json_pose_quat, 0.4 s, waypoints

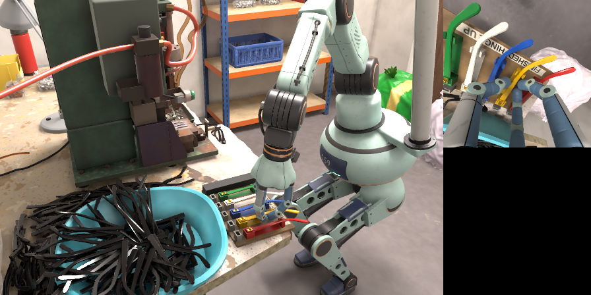R 491 330 30, 12 0 -99, 2 100 0, 11, tips 0 -21 147, 9 5 147, -9 5 147. Base. Camera 848 926 593, -34 -80 -49, -92 40 -3
{"arm": {"position": [0.491, 0.330, 0.030], "rotation": [0.062, 0.010, 0.998, -0.002], "gripper": 0.011, "thumb": [0.000, -0.021, 0.147], "index": [0.009, 0.005, 0.147], "middle": [-0.009, 0.005, 0.147]}, "base": [0.000, 0.000, 0.000]}

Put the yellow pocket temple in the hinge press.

{"arm": {"position": [0.490, 0.328, 0.028], "rotation": [0.064, 0.007, 0.998, -0.003], "thumb": [0.000, -0.020, 0.146]}}
